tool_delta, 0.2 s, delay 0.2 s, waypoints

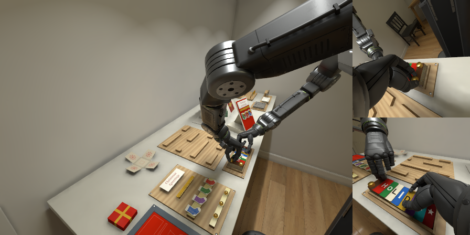R 323 461 644, -28 77 -58, -91 -2 41, 15, tips 14 20 105, 13 58 105, 5 36 62, -8 34 55, -17 33 50. L 248 448 561, 4 100 2, -97 4 -24, 7, tips 14 -26 104, 20 -47 105, 5 -45 105, -8 -34 49, -18 -34 44. Base. Camera 1296, 1 42 91, 100 -2 0

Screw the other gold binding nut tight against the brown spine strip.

R497499504500499500503t488496499i499500500m500500500r500500500l499500499 L500502499500501506499t501501501i500500500m500500500r501501500l500500500 B500500500
